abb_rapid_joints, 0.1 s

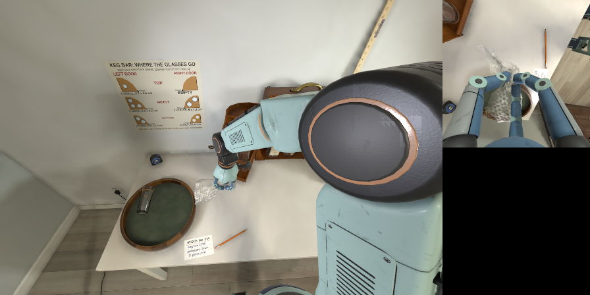R joints -23 17 113 -3 45 -137, 399 171 235, 0 0 -100, -95 32 0, 8, tips 0 -18 146, 6 -1 144, -11 6 145. Torso joints 306. Base. Head -3 43. Camera 53 206 784, 73 -4 -68, -5 -100 0
MoveAbsJ [-23.0,17.2,113.1,-2.7,44.5,-136.8], vmax, fine, tool0;
g_MoveTo 8.0;
Set_thumb [0.0,-17.7,146.2];
Set_index [5.5,-1.4,144.5];
Set_middle [-11.2,5.8,145.1];
Set_torso [305.8];
Set_base [0.0,0.0,0.0];
Set_head [-2.8,42.9];

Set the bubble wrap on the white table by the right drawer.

MoveAbsJ [-19.0,14.1,116.8,-2.2,43.8,-123.7], vmax, fine, tool0;
g_MoveTo 0.0;
Set_thumb [0.0,-5.7,140.2];
Set_index [-10.0,-6.0,135.5];
Set_middle [2.5,-1.1,137.2];
Set_base [-0.1,0.0,0.0];
